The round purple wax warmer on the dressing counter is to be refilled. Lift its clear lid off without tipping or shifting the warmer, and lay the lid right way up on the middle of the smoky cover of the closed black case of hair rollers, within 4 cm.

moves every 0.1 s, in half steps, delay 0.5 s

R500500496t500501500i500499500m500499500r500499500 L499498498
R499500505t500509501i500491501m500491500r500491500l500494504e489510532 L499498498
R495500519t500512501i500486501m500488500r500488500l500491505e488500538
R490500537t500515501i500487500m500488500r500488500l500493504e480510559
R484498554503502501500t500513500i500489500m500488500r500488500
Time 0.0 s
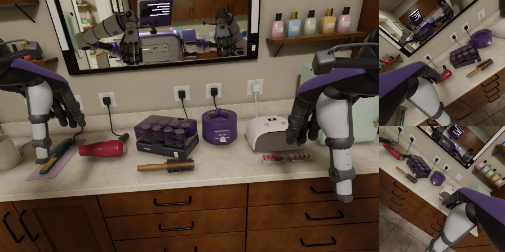C526 R565576358500600500498500600168t526482716i537682718m507683719r478684713l451681680e631577253 L406568393500600500502500400168t526519716i537318718m507317719r478316713l451319680e293526326

R478502572t500513500i500488500m500488500r500488500l501491504
R475502586504502500500t500513500i500488500m500488500r500488500l501489504
R473502594t500513500i500488500m500488500r500488500l500489504
R470500598506500499500t500512500i500488500m500488500r500488500l500488503
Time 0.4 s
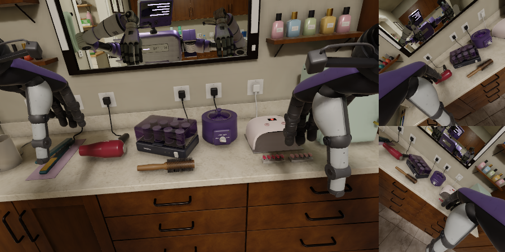C526 R564576361501600499498501600153t526492717i537670720m507673719r478673713l451674684e631576255 L406568393500600500502500400168t526519716i537318718m507317719r478316713l451319680e293526326

R468502601509502499500t500510500i500488500m500488500r500488500l499490500
R469502603t500510500i500488500m500488500r500488500
R469502603511502498500t500510500i500488500m500488500r500488500
R471502602t500510500i500488500m500488500r500488500l499493499
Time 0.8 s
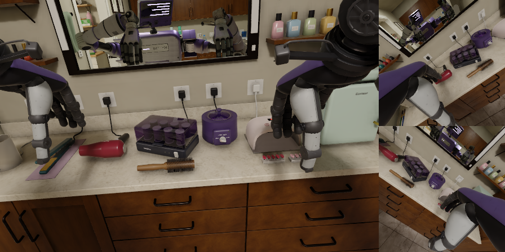C526 R559577377500600498499502600121t526509718i537654719m507658719r478658713l453659690e624580272 L406569393500600500502500400168t526519716i537318718m507317719r478316713l451319680e293526326

R470502600511504498500t500509500i500488500m500488500r500488500l500489500
R471502602t500509500i500488500m500488500r500488500l500488500
R469502603513504499500t500509500i500495500m500489500r500490500l500488500e442500559
R469504603t500509500i500496500m500495500r500495500l500495500
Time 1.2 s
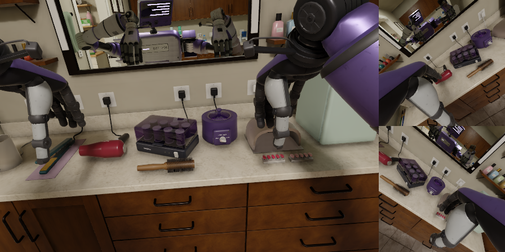C526 R553577400499600498500502600091t526523718i537639719m507642719r478642713l452645692e612582292 L406568393500600500502500400168t526519716i537318718m507317719r478316713l451319680e293526326

R471504602t500499500m500499500r500497500l500494500
R471502602513504499500t500505499i500494499m500498499
R471502602515504498500t500503500i500499500m500498500
R470504600515504498500t500507499i500497499
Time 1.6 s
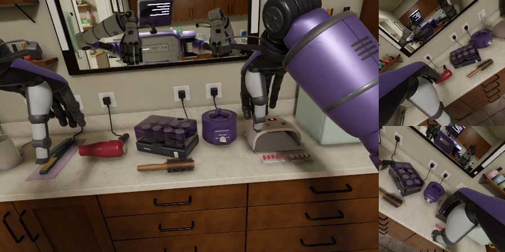C526 R545578425500600499501501600061t526536718i537623719m507624719r478625713l452631691e595579310 L406568393500600500502500400168t526519716i537318718m507317719r478316713l451319680e293526326

R471506602t501513498i500494499m500496500
R471508602515504498500t500500501i500502500m499500500
R471510599m500501500
R474512593t499493501
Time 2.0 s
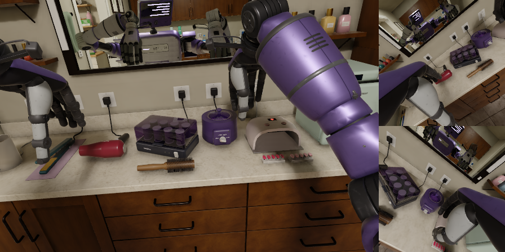C526 R539579445499600499502501600054t526540717i537619719m507622719r478622713l452626691e585575320 L406568393500600500502500400168t526519716i537318718m507317719r478316713l451319680e293526326

R478514583
R480516571
R486516558
R489514544
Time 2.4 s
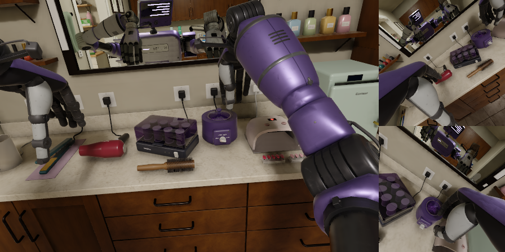C526 R533580467499600500503500600045t527547717i537618719m507620719r478622713l452625691e567568331 L406569393500600500502500400168t526519716i537318718m507317719r478316713l451319680e293526326

R491510531
R495508519
R496506509
R501504502
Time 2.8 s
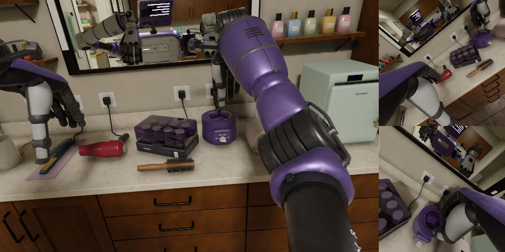C526 R527583485499600501503499600052t526543717i537621719m507621719r478622713l452625691e548557338 L406569393500600500502500400168t526519716i537318718m507317719r478316713l451319680e293526326

R501502497
hold
hold
hold
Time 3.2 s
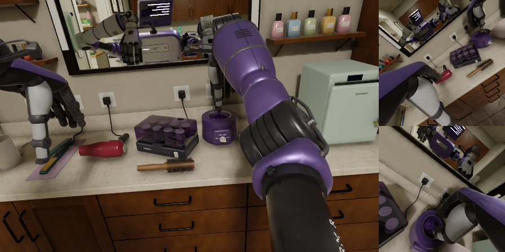C526 R526585492500600504504496600052t526543717i537621719m507621719r478622713l452625691e540553340 L406568393500600500502500400168t526519716i537318718m507317719r478316713l451319680e293526326

R499498494
hold
hold
R497494490
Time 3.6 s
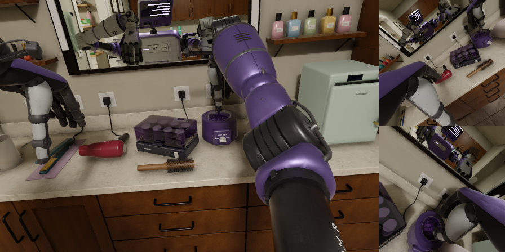C526 R526586493501600506504493600052t526543717i537621719m507621719r478622713l452625691e542556340 L406568393500600500502500400168t526519716i537318718m507317719r478316713l451319680e293526326

hold
hold
hold
hold
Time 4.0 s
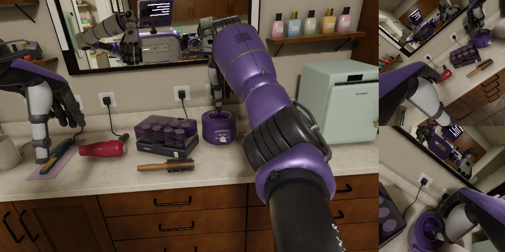C526 R526586493500600507504493600052t526543717i537621719m507621719r478622713l452625691e542556340 L406568393500600500502500400168t526519716i537318718m507317719r478316713l451319680e293526326

R501518495t500505500i500496500m500495500r500495500l500495500
R502538496
R503550498m500495500r500495500l500495500
R503546498t500504500i500496500m500495500r500495500l500495500
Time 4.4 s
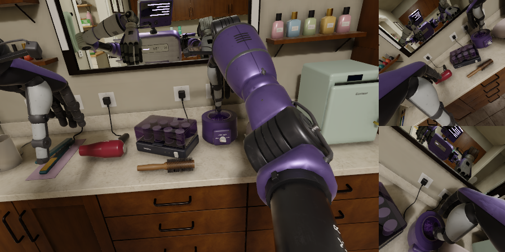C526 R526586493501600507504493600052t526543717i537621719m507621719r478622713l452625691e542557340 L406568393500600500502500400168t526519716i537318718m507317719r478316713l451319680e293526326

R501528495m500495500r500495500l500495500
R499516491t500503500i500496500m500495500r500495500l500495500
Rt500503500i500496500m500495500r500495500l500494500
R500504496t500503500m500495500r500495500l500494500
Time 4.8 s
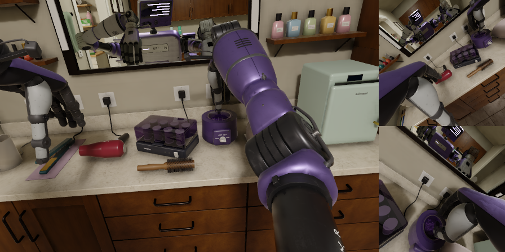C526 R526591493501600507504493600044t526547717i537617719m507617719r478617713l452621691e543559340 L406568393500600500502500400168t526519716i537318718m507317719r478316713l451319680e293526326

Rt500503500i500496500m500495500r500495500l500494500
Rt500504500i500496500m500495500r500495500l500494500
Rt500504500i500496500m500495500r500495500l501494500
Rt500504500i500496500m500495500r500495500l501494500
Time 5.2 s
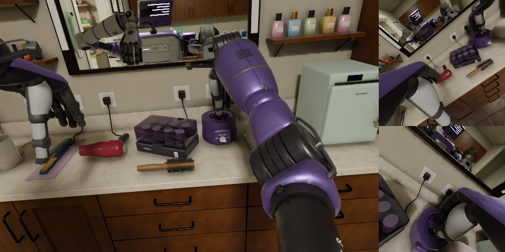C526 R526597493501600507504493600035t526551717i537613719m507611719r478611713l451615691e545565339 L406568393500600500502500400168t526519716i537318718m507317719r478316713l451319680e293526326

Rt500505500i500496500m500495500r500495500l500494500 L501498497
Rt500505500i500496500m500500499r500495500l500495500
Rt500506500i500501500m500500499r500495500l500495500
Rt500507499i500501500r500495500l500495500
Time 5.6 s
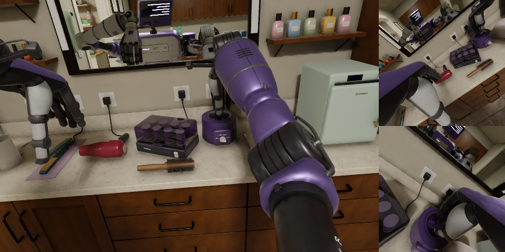C526 R526597493500600506504494600026t526554717i536608719m507604719r478605713l451607691e544564339 L406568393500600500502500400168t526519716i537318718m507317719r478316713l451319680e293526326

Rt500508499r500495500
R500504496t500508499m500499500r500496500
hold
Rt499506500
